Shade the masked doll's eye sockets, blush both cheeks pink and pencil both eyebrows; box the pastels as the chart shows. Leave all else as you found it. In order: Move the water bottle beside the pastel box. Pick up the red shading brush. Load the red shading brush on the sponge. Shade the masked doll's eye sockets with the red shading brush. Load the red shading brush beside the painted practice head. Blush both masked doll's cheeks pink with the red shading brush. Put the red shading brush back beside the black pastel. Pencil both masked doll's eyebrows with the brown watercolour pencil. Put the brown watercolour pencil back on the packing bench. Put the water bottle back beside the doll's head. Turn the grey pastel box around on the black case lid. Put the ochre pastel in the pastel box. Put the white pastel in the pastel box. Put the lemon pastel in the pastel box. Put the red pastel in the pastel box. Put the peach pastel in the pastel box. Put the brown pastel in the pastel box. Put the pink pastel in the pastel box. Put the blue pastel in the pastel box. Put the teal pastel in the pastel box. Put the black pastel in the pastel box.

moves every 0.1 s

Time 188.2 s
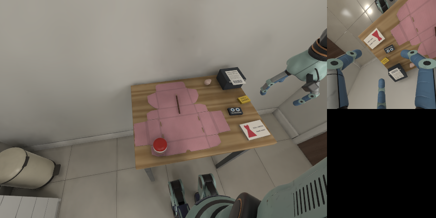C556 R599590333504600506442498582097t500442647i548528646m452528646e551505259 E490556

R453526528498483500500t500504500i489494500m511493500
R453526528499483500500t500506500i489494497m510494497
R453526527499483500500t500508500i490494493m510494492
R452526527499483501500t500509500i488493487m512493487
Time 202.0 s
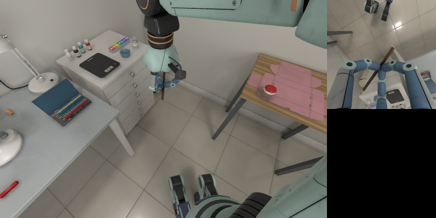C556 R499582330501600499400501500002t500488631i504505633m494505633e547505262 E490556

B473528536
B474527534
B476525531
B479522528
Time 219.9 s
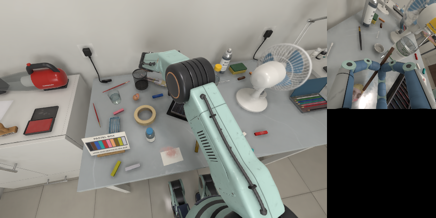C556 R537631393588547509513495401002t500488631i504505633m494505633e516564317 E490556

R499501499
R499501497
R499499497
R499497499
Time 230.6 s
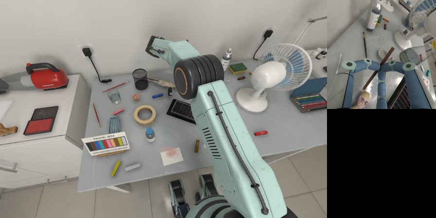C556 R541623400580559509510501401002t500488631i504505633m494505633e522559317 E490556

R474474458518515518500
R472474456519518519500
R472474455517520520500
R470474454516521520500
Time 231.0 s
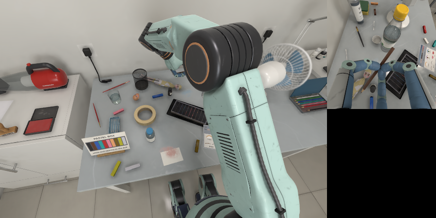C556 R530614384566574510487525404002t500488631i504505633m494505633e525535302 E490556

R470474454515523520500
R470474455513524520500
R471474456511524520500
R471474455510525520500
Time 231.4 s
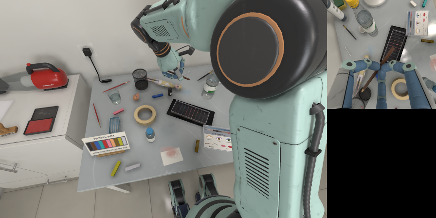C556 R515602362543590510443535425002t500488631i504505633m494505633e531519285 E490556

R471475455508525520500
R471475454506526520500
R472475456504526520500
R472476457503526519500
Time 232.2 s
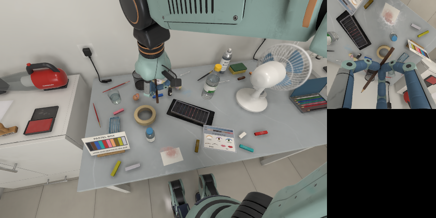C556 R492583327498600508401500486002t500488631i504505633m494505633e547505257 E490556

R494495492499505504500
hold
R499500500499500501500
hold
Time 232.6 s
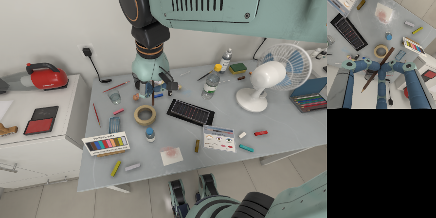C556 R490582325495600507401496491002t500488631i504505633m494505633e549504255 E490556

hold
hold
B500499499
B499497499
B498495498
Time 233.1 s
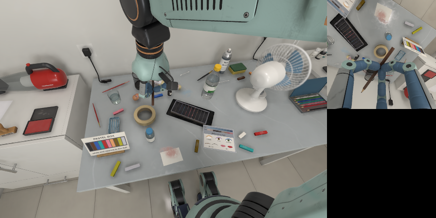C556 R490582325495600507401495491002t500488631i504505633m494505633e549504255 E490556

B497493497
B496491495
B495489494
B495487493
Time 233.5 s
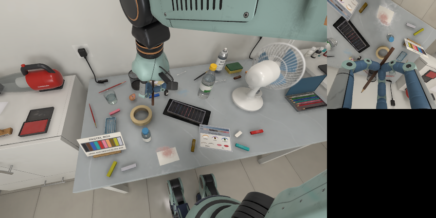C556 R490582325495600507401495491002t500488631i504505633m494505633e549504255 E490556

B494485493
B493483492
B492481491
B492479490
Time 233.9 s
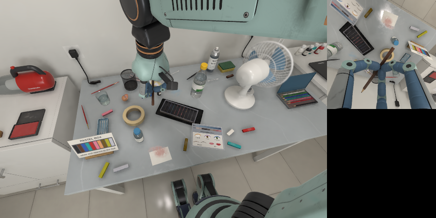C556 R490582325495600507401495491002t500488631i504505633m494505633e548504255 E490556

B491478489
B490476488
B489474487
B489473486
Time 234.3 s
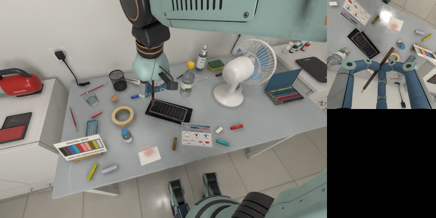C556 R490582325495600507401495491002t500488631i504505633m494505633e549504255 E490556

B488472486
B487470485
B487468484
B487467483
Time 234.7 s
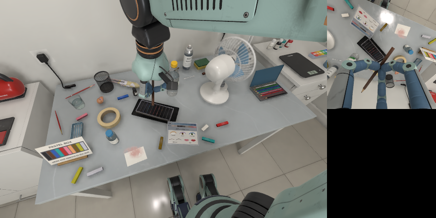C556 R490582325495600507401495491002t500488631i504505633m494505633e548504256 E490556

B486466483
B485465483
B485464482
B485464482
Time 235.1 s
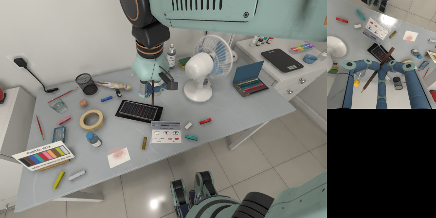C556 R490582325495600507401495491002t500488631i504505633m494505633e548504256 E490556

B484463481
B484462481
B484461480
B483460480
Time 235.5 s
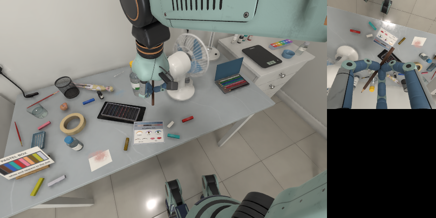C556 R490582325495600507401495491002t500488631i504505633m494505633e551504255 E490556

B483460480
B483459480
B483460480
B483460480
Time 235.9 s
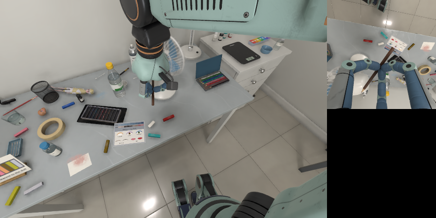C556 R490582325495600507401495491002t500488631i504505633m494505633e548504255 E490556

B483460480
B483459480
B483460480
B483460480
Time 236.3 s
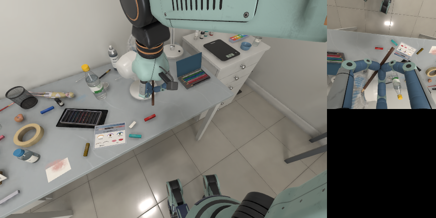C556 R490582325495600507401495491002t500488631i504505633m494505633e548504255 E490556

B483460480
B484460480
B484462481
B484462481
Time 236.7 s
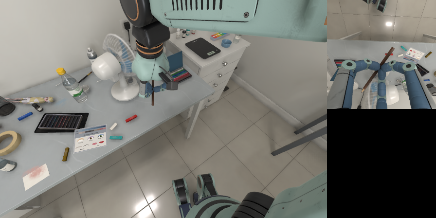C556 R490582325495600507401495491002t500488631i504505633m494505633e548504255 E490556

B485463481
B485464482
B485465483
B486466483
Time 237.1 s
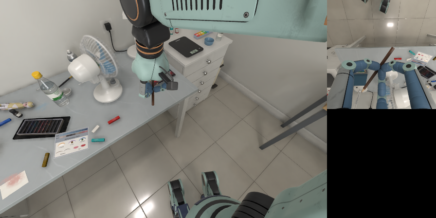C556 R490582325495600507401495491002t500488631i504505633m494505633e548504255 E490556

B487468484
B487469484
B487470485
B488472486
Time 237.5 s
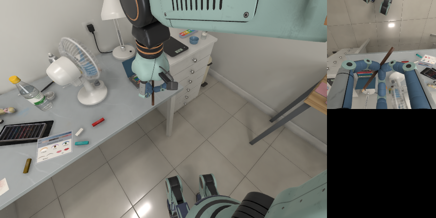C556 R490582325495600507401495491002t500488631i504505633m494505633e548504255 E490556

B489473486
B490474487
B490476488
B491478489
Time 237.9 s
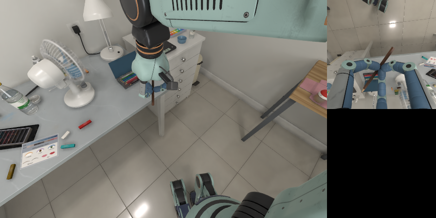C556 R490582325495600507401495491002t500488631i504505633m494505633e548504255 E490556

B491479490
B492481491
B493483492
B494485492
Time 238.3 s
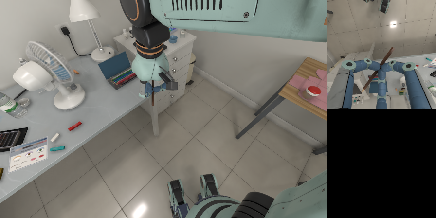C556 R490582325495600507401495491002t500488631i504505633m494505633e549504255 E490556

B495487493
B496489494
B496491496
B497493497
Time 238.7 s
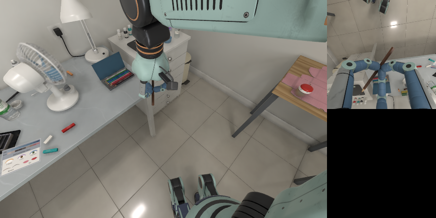C556 R490582325495600507401495491002t500488631i504505633m494505633e548504255 E490556

B498495498
B499497498
hold
B502498498
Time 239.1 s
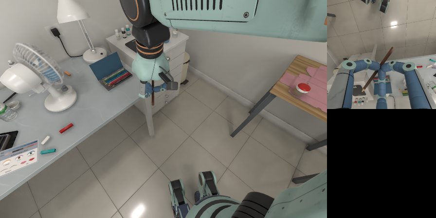C556 R490582325495600507401495491002t500488631i504505633m494505633e548504255 E490556

B504495495
B507492490
B510489487
B512486484
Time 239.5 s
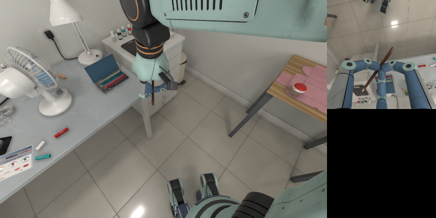C556 R490582325495600507401495491002t500488631i504505633m494505633e548504256 E490556

B514483480
B516481476
B519478474
B521475471
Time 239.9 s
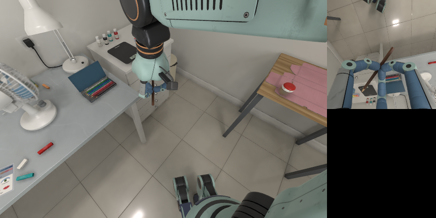C556 R490582325495600507401495491002t500488631i504505633m494505633e549504256 E490556

B523473468
B525470464
B526469463
B527467461
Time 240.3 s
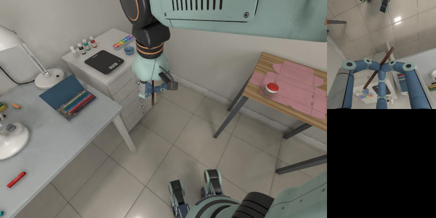C556 R490582325495600507401495491002t500488631i504505633m494505633e549504255 E490556

B529465459
B530464457
B532462455
B533460454
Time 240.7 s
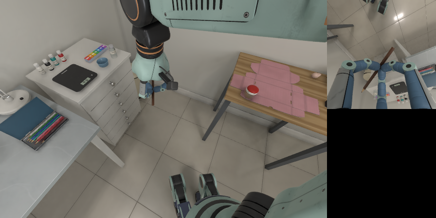C556 R490582325495600507401495491002t500488631i504505633m494505633e549504256 E490556

B533460454
B533459452
B533459451
B533459452
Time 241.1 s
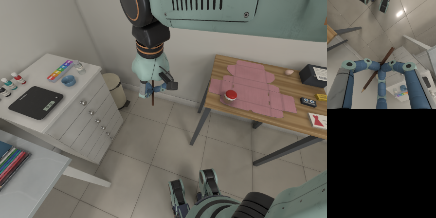C556 R490582325495600507401495491002t500488631i504505633m494505633e548504255 E490556

B534459452
B533460453
B533460453
B533460453
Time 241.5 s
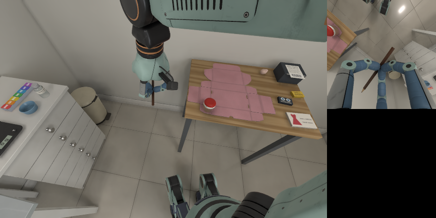C556 R490582325495600507401495491002t500488631i504505633m494505633e549504255 E490556

B532461455
B531463456
B529464458
B528466460
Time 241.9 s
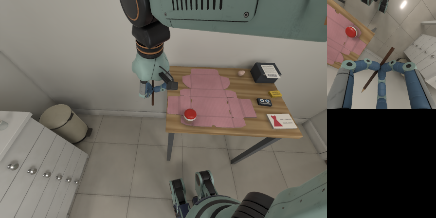C556 R490582325495600507401495491002t500488631i504505633m494505633e549504255 E490556

B526468462
B525470465
R500500499501500499500 B524472467
B521475470
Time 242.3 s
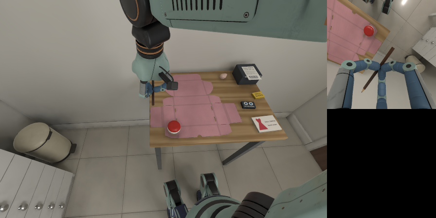C556 R490582325495600507401496491002t500488631i504505633m494505633e548504255 E490556

B519477472
B517480475
B515483479
B513485483
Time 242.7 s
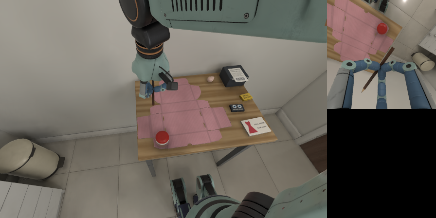C556 R490582325495600507401496491002t500488631i504505633m494505633e549504256 E490556

B510488486
B508492490
B505495493
B502497497
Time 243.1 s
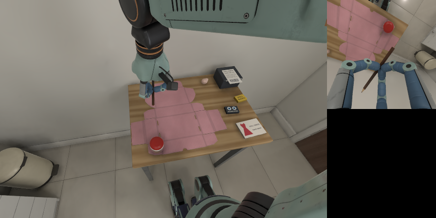C556 R490582325495600507401496491002t500488631i504505633m494505633e548504255 E490556

hold
R500499499
hold
hold
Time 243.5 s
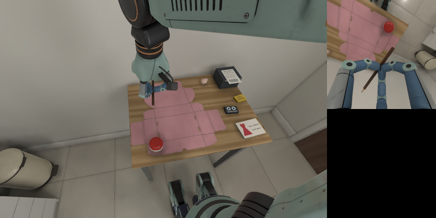C556 R490582325495600507400496491002t500488631i504505633m494505633e549504255 E490556

hold
R503509505499500500500
R507520512
R511532520498499499500
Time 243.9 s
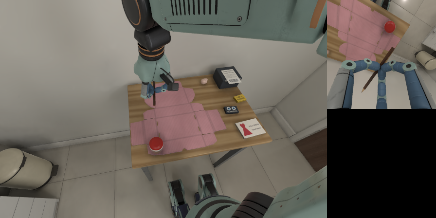C556 R492586327495600507400496491002t500488631i504505633m494505633e547505257 E490556

R514540524497499499500
R515545527496499499500
R516547529496499498500
R517549530496499498500
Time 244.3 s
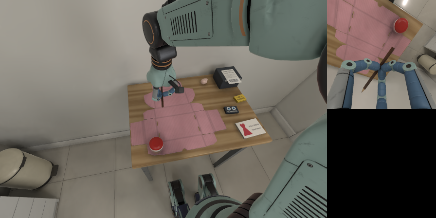C556 R498605339497600500401497489002t500488631i504505633m494505633e540509269 E490556

R517549529497498499500
R517549529497498499500
R516548529497499499500
R516549529497499499500
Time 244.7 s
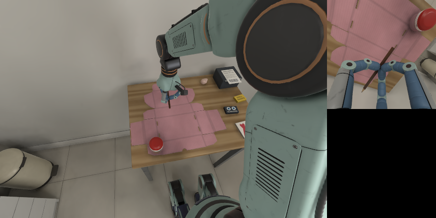C556 R505626351499600494401498487002t500488631i504505633m494505633e535519287 E490556

R516548529497499499500
R516546527497499499500
R514543524497499499500
R510537518498499499500
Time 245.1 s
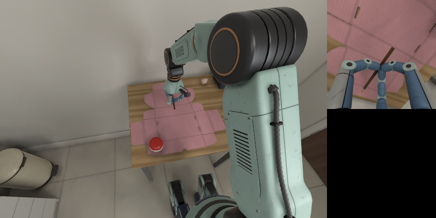C556 R512646363501599488401499485002t500488631i504505633m494505633e533533303 E490556

R506529511
R502522505
R501517502
R501510501
